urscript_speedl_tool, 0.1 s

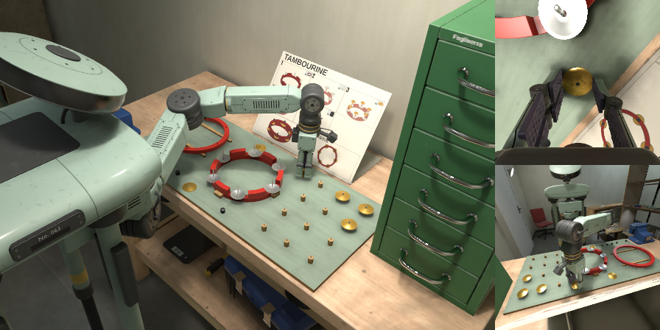R 191 893 1135, 0 100 0, 21 0 98, 40. Base. Camera 929, 1 62 79, 100 -1 0

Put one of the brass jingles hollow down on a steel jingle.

speedl(in_tool([0.001, 0.000, -0.008, 0.00, 0.00, 0.00]), a=5)
rq_move(171)
set_base([0.000, 0.000, 0.00])
